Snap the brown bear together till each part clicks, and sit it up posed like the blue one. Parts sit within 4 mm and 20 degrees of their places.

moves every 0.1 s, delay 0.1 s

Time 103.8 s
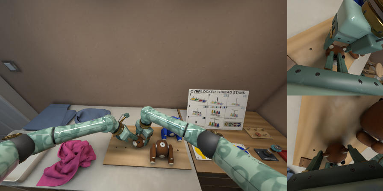C538 R499652332482597486563501422078e564588294 L491647331562578507550467420012e400583288

hold
L504510498
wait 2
L503508498
L501505499
L500501499
L498498500
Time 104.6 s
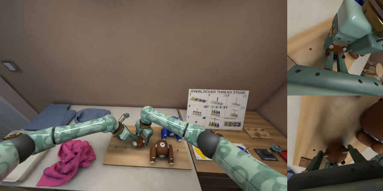C538 R498652332482597486563500422079e564588294 L491647331562578507551466421012e400583288

L498496500
L498495500
hold
R501501500500500500500
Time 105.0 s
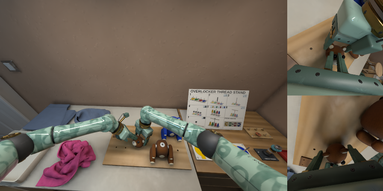C538 R498651331481597486563501422077e564588294 L490646330562579506551466421012e400582288

L499498500
hold
L499498500500500499510
hold
L500499499500500500500
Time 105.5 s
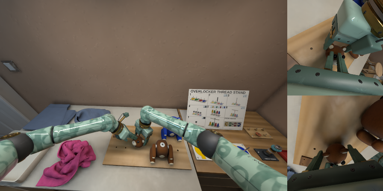C538 R498652332481597486563501422077e564588294 L490645331562578506551466421022e400582288

hold
L500500499
L499498500
L498496500
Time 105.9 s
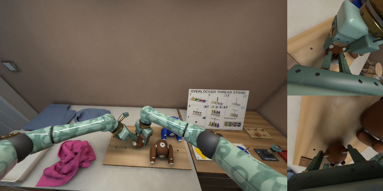C538 R498652332481597486563501422077e564588294 L490645331562578506551466421022e399582288

L496492500
L495489501
L492489502500498501500
L489490503500496503509
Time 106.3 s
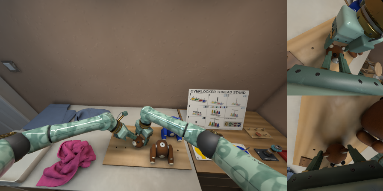C538 R498652332481597486563501422077e564588294 L489642331562578506551466421022e398580287

L486494505499492505500
L483498507499489507500
L481502508498486509500
L479505508498485510500
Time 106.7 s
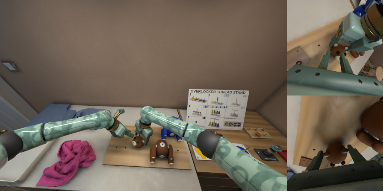C538 R498652332481597486563501422077e564588294 L483640333556582512561469427031e395577287

L478507508498484511500
L478508509499484511500
L478511508499484511500
L478513507498484511500
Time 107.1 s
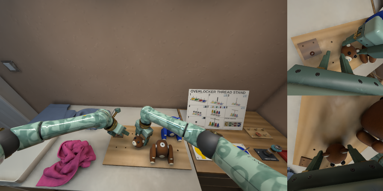C538 R498652332481597486563501422077e564588294 L474642337539590520580478444031e394575287

L478513508498484511500
L478513508498484510500
L480512506499485510500
L481511506499486509500
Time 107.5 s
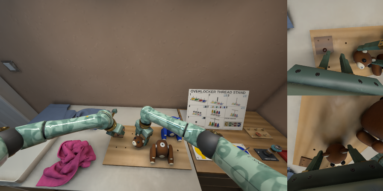C538 R498652332481597486563501422077e564588294 L464648340520595525593490465031e396575289

L486508504499490507500
L491505503499494505500
L496502501500497503500
hold
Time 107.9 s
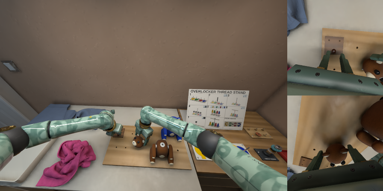C538 R498652332481597486563501422077e564588294 L458652342506597525598499480031e398576290

hold
hold
hold
L500503501
L500506502
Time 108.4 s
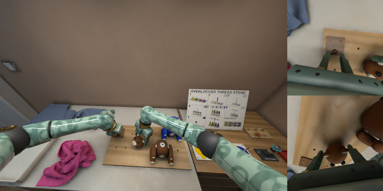C538 R498652332481597486563501422077e564588294 L458652342504597525598501481031e398576290

L500510503
L501513504500499500500
L501514504
L500511503
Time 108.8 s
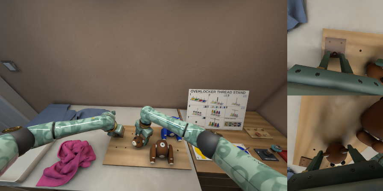C538 R498652332481597486563501422077e564588294 L458657344504597525598501481031e400578291

L500507501
L501503500
hold
hold
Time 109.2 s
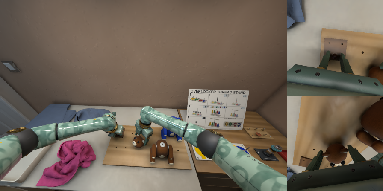C538 R498652332481597486563501422077e564588294 L458660345504597525598501481031e402580291

hold
L499500500500500500469
hold
hold
hold
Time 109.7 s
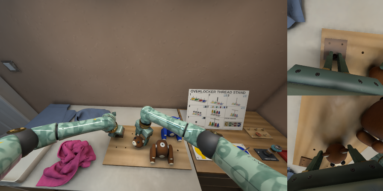C538 R498652332481597486563501422077e564588294 L458660345504597525598501481015e402580291

L500498499
L500496499
L500493500
L500489500
L502485499501501499500
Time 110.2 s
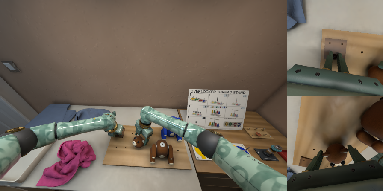C538 R498652332481597486563501422077e564588294 L458658345504597525598501482015e401579291

L504483497502503499500
L507483492503506498500
L512484488505509497500
L517484485507513496500
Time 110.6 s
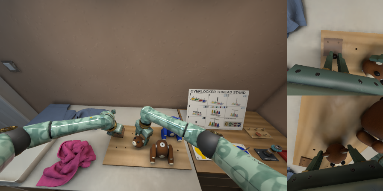C538 R498652332481597486563501422077e564588293 L460651343508595529597499475015e399577290

L519485482508515495500
L521486480509516494500
L521486480509516494500
L521487480509516495500
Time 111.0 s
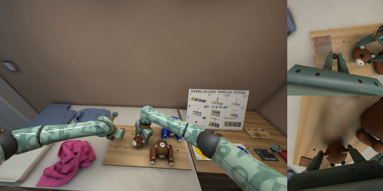C538 R498652332481597486563501422077e564588294 L468645335522590537589497455015e394576286

L521489479509516495500
L521491479509516494500
L521493479509516494500
L520494481508515495500
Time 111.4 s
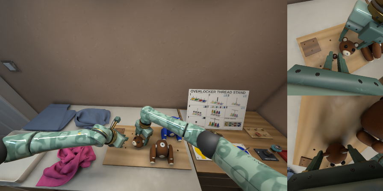C538 R498652332481597486563501422077e564588294 L477641327538583541576498435015e391577282

L517495484507513496500
L512497488505509497500
L507498492503506498500
L503499496
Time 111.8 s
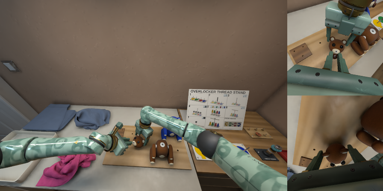C538 R498652332481597486563501422077e564588294 L483639321548577541564501423015e389579280

L501500499500501499500
hold
hold
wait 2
L502501501500500501500
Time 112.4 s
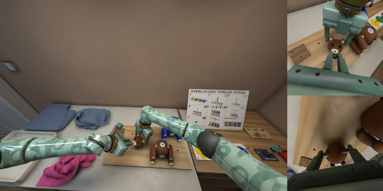C538 R498652332481597486563501422077e564588294 L484639320550576541563500422015e389579280

L504502502499500502500
L506504504498500503500
L507506505497500504500
L507508504498500503500
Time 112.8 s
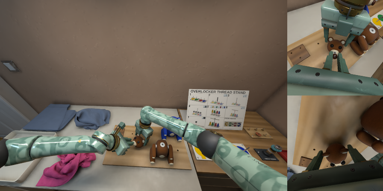C538 R498652332481597486563501422077e564588294 L486641322548579539563501422015e391580282

L506509504499500502500
L504508503
L503507501
L501505500
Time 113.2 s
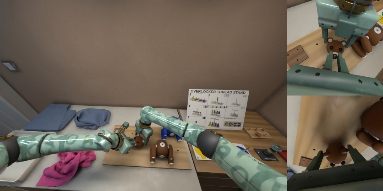C538 R498652332481597486563501422077e564588294 L488644323545581538563501422015e395581285

L501503500
hold
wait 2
L500501500
L501503501
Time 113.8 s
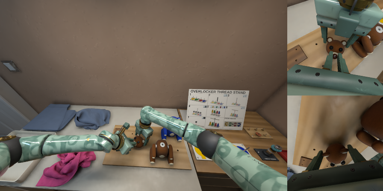C538 R498652332481597486563501422077e564588294 L488646324545581538563501422015e396582285

L502506502
R500499499 L502507502
L503508502
L503509502
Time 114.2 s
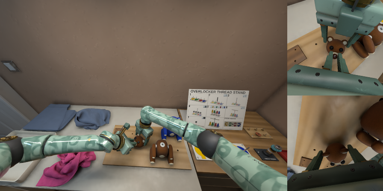C538 R498652332482597486563501422078e564588294 L488647324546580538563501422015e397583285

L503509502
L503509502
hold
hold
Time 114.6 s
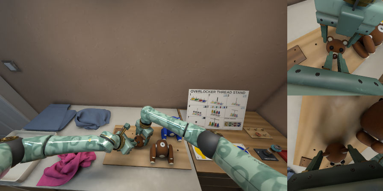C538 R499652332482597486563501422078e564588294 L489648325546580538563501422015e397583285

L502506502
L501504501
L500500500
L499497499
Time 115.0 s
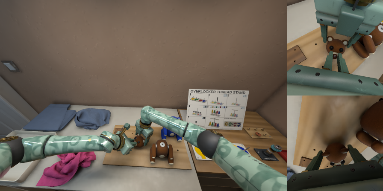C538 R498652332482597486563501422078e564588294 L489647324546580538563501422015e397583285

L499496499
L500496499
hold
hold
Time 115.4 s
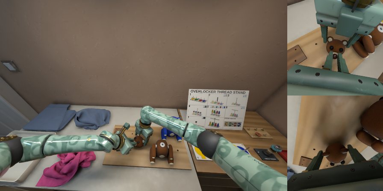C538 R498652331481597485563501422077e564588294 L488647324545581538563501422015e397582285

hold
R500500500500500500490 L500499499500499500510
hold
hold
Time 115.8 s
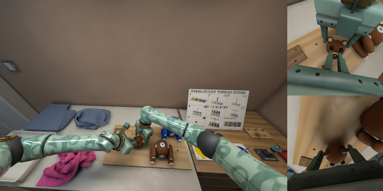C538 R498652331481597485563500423077e564588294 L488646324545581538563501422017e397582285

R500500499500500500490
R500500499500500500490 L499499500
R500499499500500500490 L499497499
R500499500 L498494498
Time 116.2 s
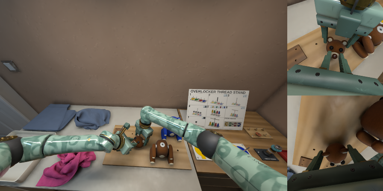C538 R498652331481597485563500423077e564588294 L488646324545581538563501423025e397582285

L497490497
L495487496499500500500
L493486496498498499500
L489486496495495499500
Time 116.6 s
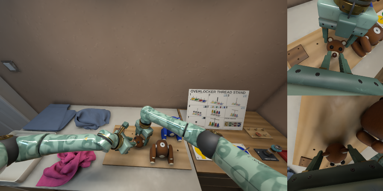C538 R498652331481597485563500422078e564588294 L487642323545581538564501423025e395580285

R500498499 L485486496492492499500
R500495499 L482487496489490498500
R501490499 L479488496487488498500
R502484498502498499500 L477489496487487498500
